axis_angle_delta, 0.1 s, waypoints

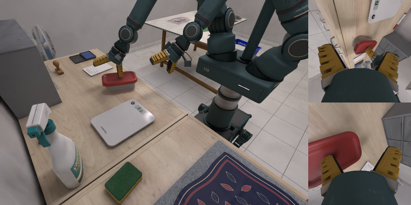R 644 -375 106, 56 -19 -81, 72 -38 59, 87. L 470 -194 147, 54 -35 -77, 80 -7 59, 87. Camera 929 263 502, -52 -55 -66, -75 66 4

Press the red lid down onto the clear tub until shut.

right position: 0.0 0.0 -1.1; rotation: 0.74 -0.39 -0.55 0.2
left position: 0.0 0.0 0.0; rotation: -0.60 0.56 -0.58 0.5
